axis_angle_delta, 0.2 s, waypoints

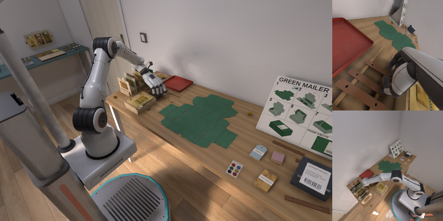R 639 172 10, 1 -3 -100, 4 -100 4, 15, tips 24 41 155, 25 92 157, 9 62 105, -14 57 94, -30 55 85. Base. Camera -144 -701 749, 55 58 -60, 66 -74 -10

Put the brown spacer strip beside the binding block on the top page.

position: 0.0 0.0 -0.6; gripper: 1.5; index: 0.0 0.0 0.0; middle: 0.0 0.0 0.0; ring: 0.0 0.0 0.0; little: 0.0 0.0 0.0
